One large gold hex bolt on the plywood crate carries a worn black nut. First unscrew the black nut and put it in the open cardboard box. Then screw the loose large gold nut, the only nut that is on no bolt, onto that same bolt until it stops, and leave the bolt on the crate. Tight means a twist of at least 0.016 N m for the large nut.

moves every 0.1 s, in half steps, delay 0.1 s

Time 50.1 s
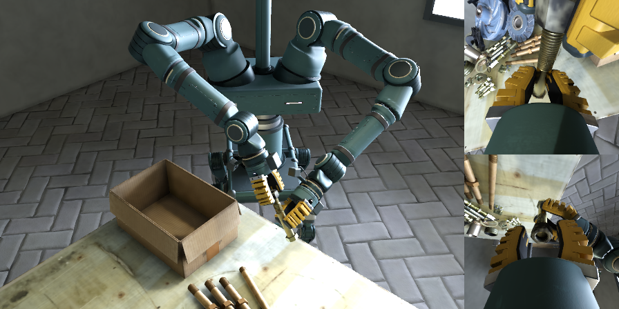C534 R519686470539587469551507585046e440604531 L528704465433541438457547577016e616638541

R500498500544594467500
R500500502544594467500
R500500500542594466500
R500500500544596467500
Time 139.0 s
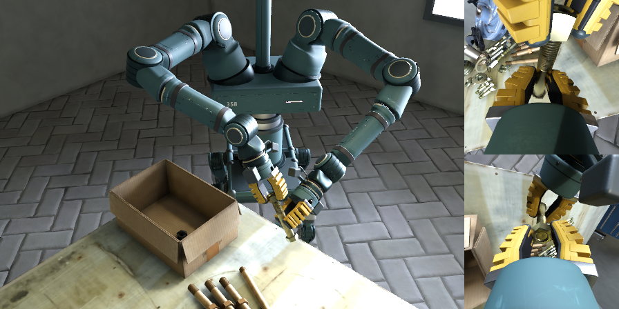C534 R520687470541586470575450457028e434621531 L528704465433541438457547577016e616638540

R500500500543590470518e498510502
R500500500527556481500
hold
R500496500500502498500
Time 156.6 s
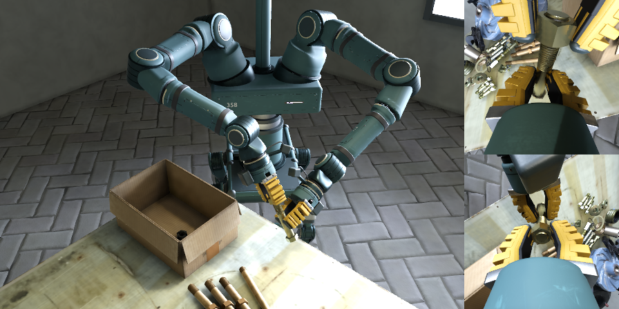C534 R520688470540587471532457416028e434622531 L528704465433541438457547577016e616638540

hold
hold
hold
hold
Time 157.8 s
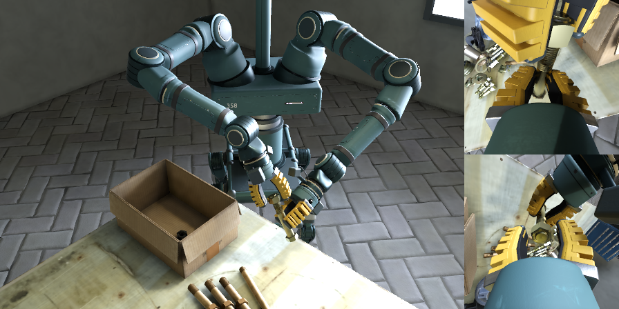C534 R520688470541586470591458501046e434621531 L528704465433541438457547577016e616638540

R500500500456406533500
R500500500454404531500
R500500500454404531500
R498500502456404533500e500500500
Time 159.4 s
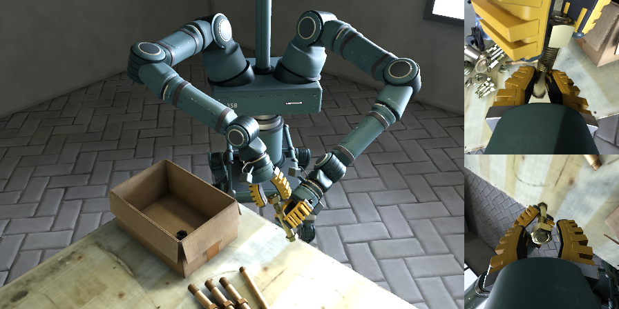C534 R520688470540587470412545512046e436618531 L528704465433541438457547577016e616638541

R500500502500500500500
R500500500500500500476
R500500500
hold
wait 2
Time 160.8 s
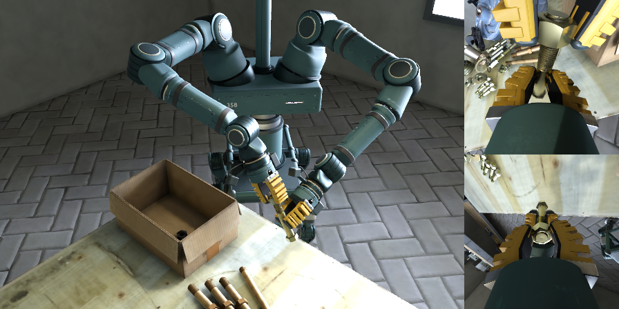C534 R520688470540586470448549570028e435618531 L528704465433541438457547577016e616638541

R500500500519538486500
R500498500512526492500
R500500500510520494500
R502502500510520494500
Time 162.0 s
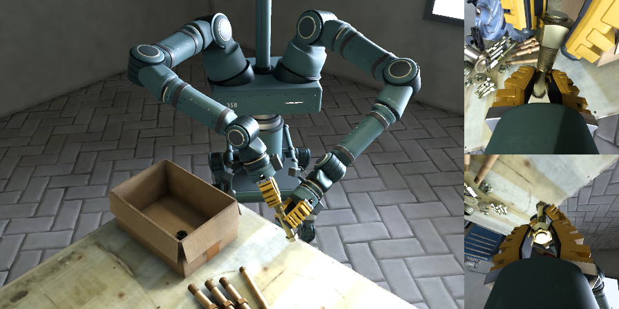C534 R520688470540587470504531595028e435620531 L528704465433541438457547577016e616638541

hold
hold
hold
R500500500505510497500
R500500500508518493500
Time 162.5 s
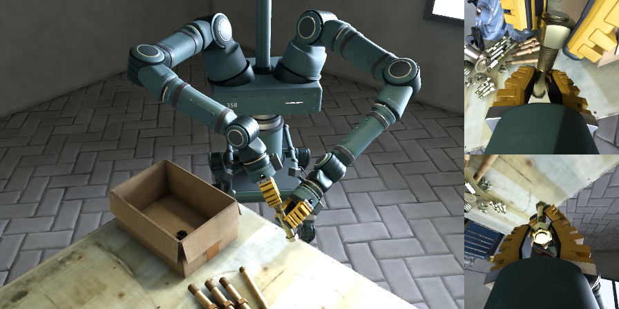C534 R520688470541586470500532595028e435620531 L528704465433541438457546577016e616638540

R500498500505514495500
hold
R500500500
hold
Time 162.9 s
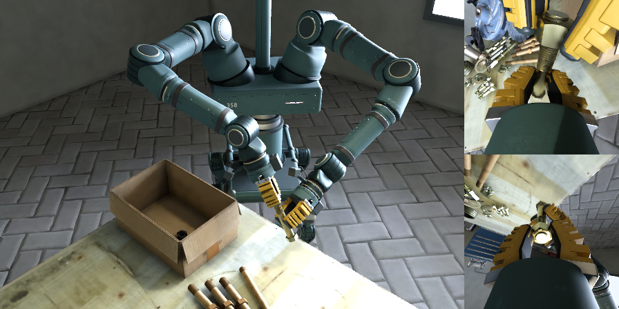C534 R520688470541586470509529595028e435619531 L528704465433541438457546577016e616638540

R500500500502500500523
hold
hold
hold
hold
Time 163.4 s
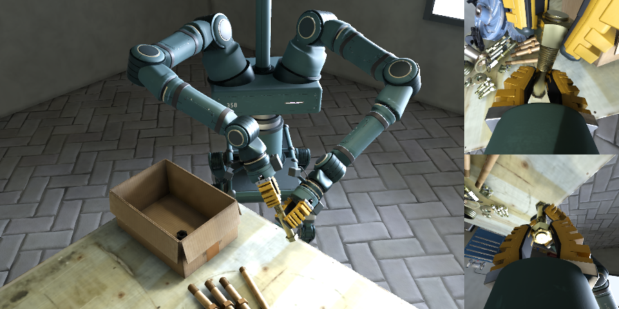C534 R520688470541587471509528596028e435620531 L528704465433541438457546577016e616638541

hold
hold
hold
R498496502
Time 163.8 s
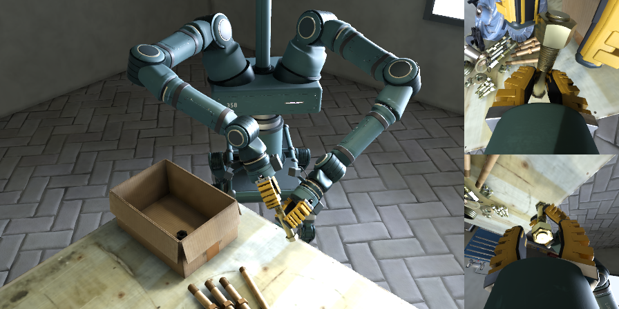C534 R520688470541587471509528596051e435620531 L528704465433541438457547577016e616638541

R488476510
R473456519500500502500
R449456538498504510500
R427472552498508518500e453440539 L500498500500502498500
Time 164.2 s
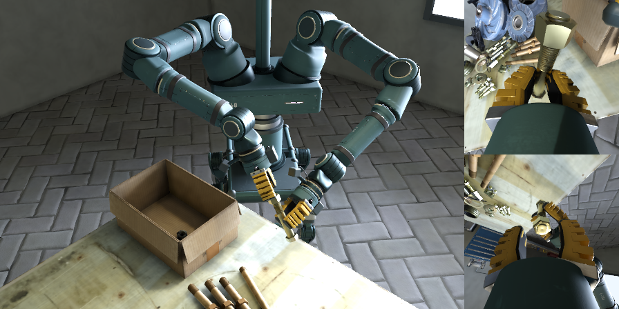C534 R516682472539587470510529595051e432615533 L528704465433541438457547577016e616638541

R411490561497512524500e454442543 L500498500503506486500
R409504562496514528500e462446541 L500496498505512475500
R409510562498514530500e467450540 L501492496506520460500
R411512563498512528536 L504494493508524453500
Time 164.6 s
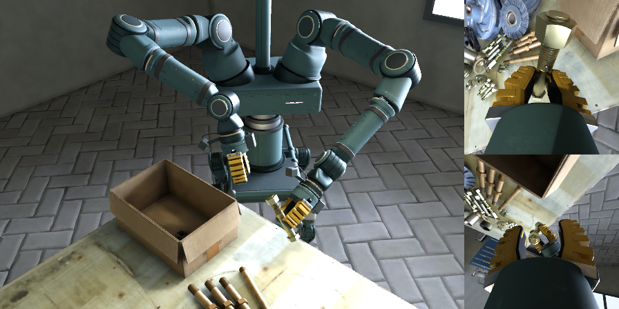C534 R497680486520592465512533593051e423602542 L528704464435551444469550581016e613631537

R425510551497510524500 L504494491509524449500
R447506536498508518500 L504496491509524449500
R473504519 L506500489509526449500
L506504489511524449500e417462484
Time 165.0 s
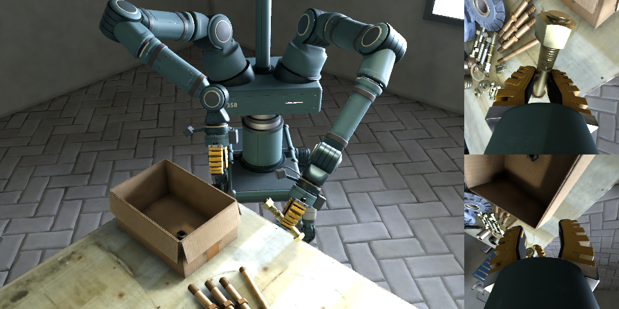C534 R483682496503593462513537592051e418594549 L529703463450576458504550587016e595609531

L507510487509524447500
L507514485509526447500
L507520487509526449500
L507526485509526449500
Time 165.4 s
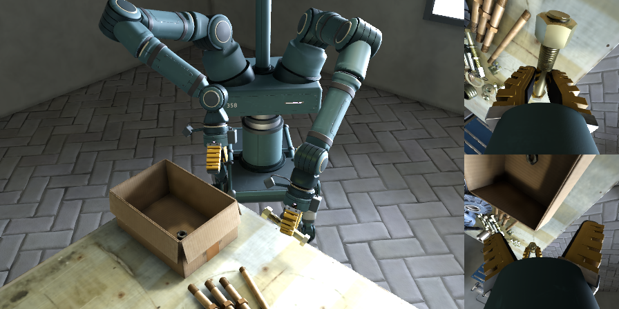C534 R483682496503593463513537592087e418594549 L531706460477593472539535585016e577604528

L508534483509524449500
L508544481509524449500
L507554485507520459500
L507562487505516468500
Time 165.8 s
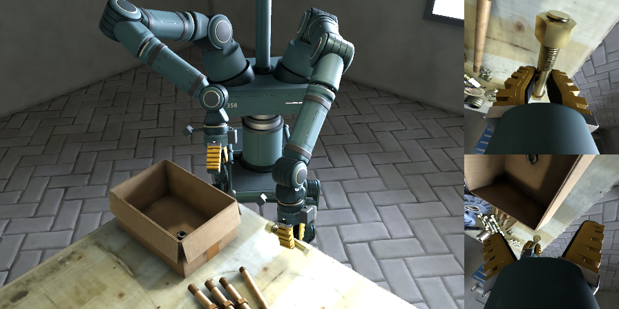C534 R483682496503593463513537592087e418594549 L532714456509597479562511577016e561613525

L508556491504508482500
L505546497501504494500
L504534499
L502526500500500500500
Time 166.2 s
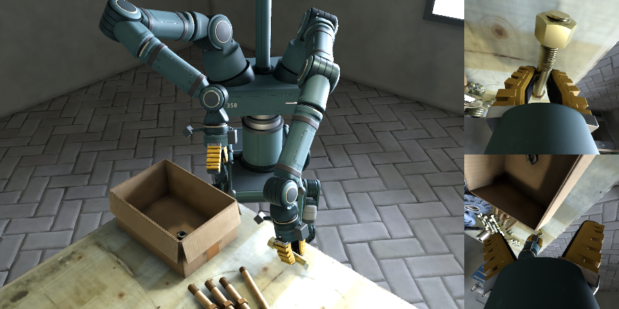C534 R483682496503593463513537592087e418594549 L533726454519596480568502574016e553628525

L500516498
L500508500
hold
hold
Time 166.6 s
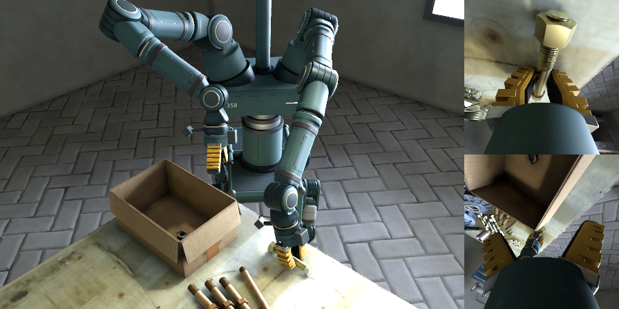C534 R483682496503593463513537592087e418594549 L534729454519596480567502574016e552633526

hold
L500502500500500500536
hold
hold
hold
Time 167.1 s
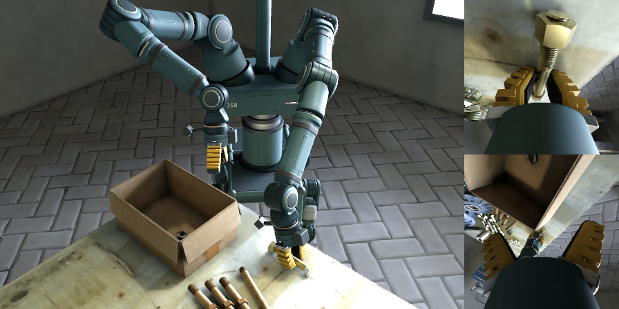C534 R483682496503593463513537592087e418594549 L534729454519596480567502574016e552633526

hold
hold
L500496500
L498474502
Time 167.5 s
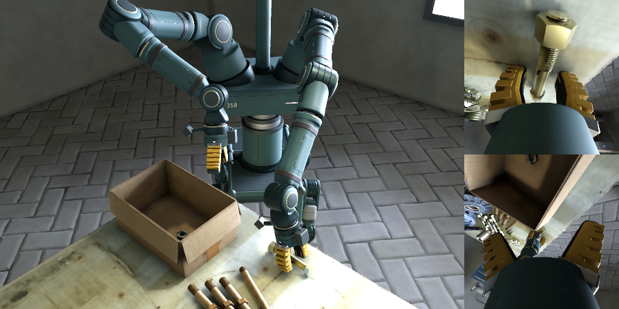C534 R483682496503593463513537592087e418594549 L534729454519596480567502574047e552633526

L494448507
L495424515
L497408522e509394506
L501406531
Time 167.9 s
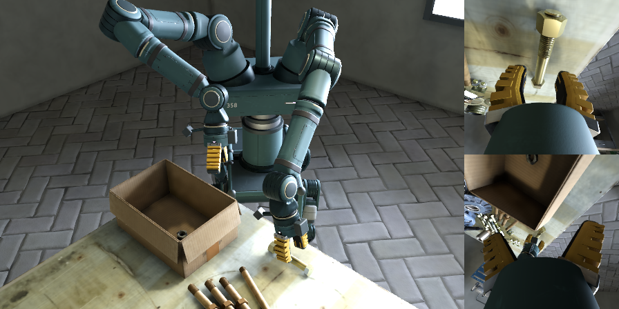C534 R483682496503593463513537592087e418594549 L533719455519596480568502574047e554621525

L503408542502500500540
L508410547
L508412547
L508432539
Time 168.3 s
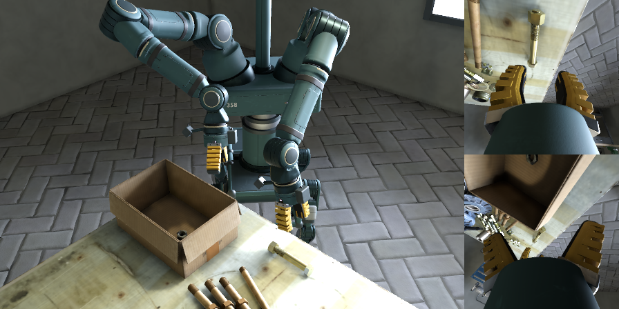C534 R483682496503593463513537592087e418594549 L534699464519596480568502574047e557597529

L506448528
L503474515
L501492504500500498500
hold
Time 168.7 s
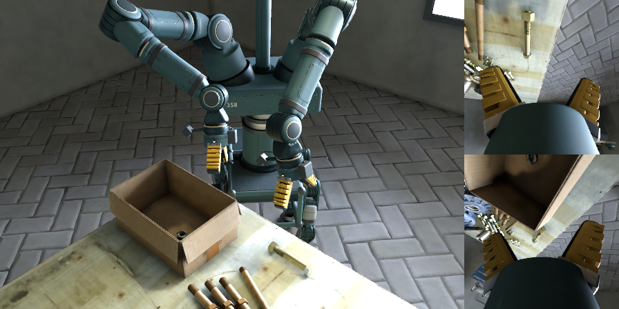C534 R483682496503593463513537592087e418594549 L535687470519596480568502574087e561585534

hold
hold
hold
hold
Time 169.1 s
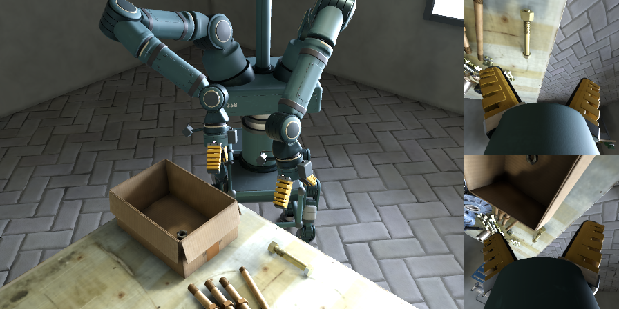C534 R483682496503593463513537592087e418594549 L535687470520596480568501574087e560585534

hold
hold
hold
hold
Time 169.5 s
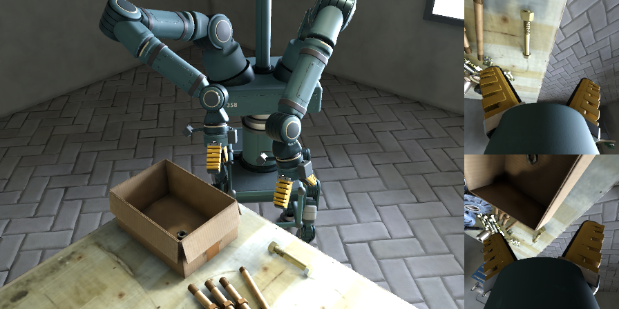C534 R483682496503593463513537592087e418594549 L535687470520596480568501574087e560585534

hold
hold
hold
hold
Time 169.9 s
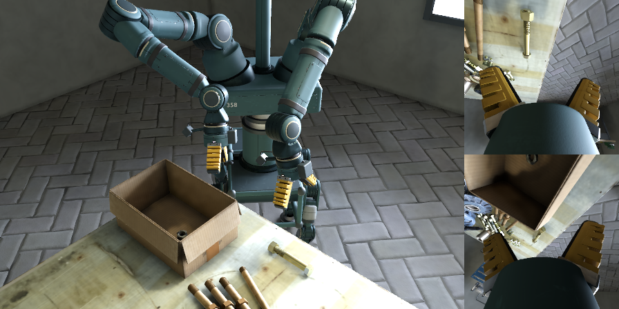C534 R483682496503593463513537592087e418594549 L535687470520596480568501574087e560585534

done
